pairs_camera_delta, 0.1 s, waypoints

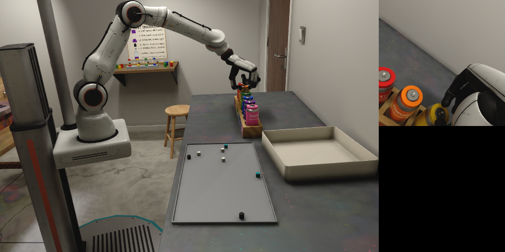R 278 -176 1502, 10 93 36, 99 -7 -10, 12, tips 24 43 153, 25 90 155, 9 62 102, -14 57 91, -30 56 81. Base. Camera 517, -6 -93 -36

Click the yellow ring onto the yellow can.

position x=-4 y=-12 z=-8 rotation rx=-0.4 ry=+0.4 rz=+0.1 grip=+7 thumb thumb_x=+1 thumb_y=-4 thumb_z=+2 index index_x=-1 index_y=+5 index_z=+3 middle middle_x=+0 middle_y=+0 middle_z=+3 ring ring_x=+0 ring_y=+0 ring_z=+2 little little_x=+0 little_y=-1 little_z=+2 | base forward=+0 left=+0 turn_left=+0.0
